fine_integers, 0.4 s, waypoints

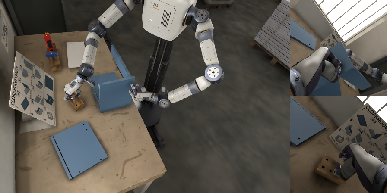R 689 -250 921, 9 -3 -100, 95 -31 10, 10, tips 17 29 106, 17 65 108, 6 43 74, -10 40 66, -21 39 60. L 481 51 1089, -32 -95 6, -95 32 1, 0, tips 21 -44 80, 18 -47 124, 6 -44 75, -10 -40 66, -23 -39 60. Base. Camera 1152 382 1888, -61 -21 -76, -50 85 16
68881,-24975,92089,24791,17969,865,1023,1729,2911,10644,1747,6524,10758,605,4344,7441,-1021,4020,6575,-2149,3876,5993,48135,5136,108912,9352,-12876,9861,0,2113,-4397,8025,1760,-4745,12445,570,-4387,7477,-967,-4038,6621,-2253,-3851,5969,0,0,0

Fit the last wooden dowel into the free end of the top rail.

68708,-24664,89118,24791,17971,868,1012,1720,2865,10729,1738,6512,10748,596,4358,7455,-1027,4010,6574,-2117,3881,5999,48193,5182,108931,9352,-12875,9861,0,2112,-4408,8022,1742,-4805,12429,569,-4387,7469,-965,-3998,6624,-2251,-3852,5961,-2,2,1
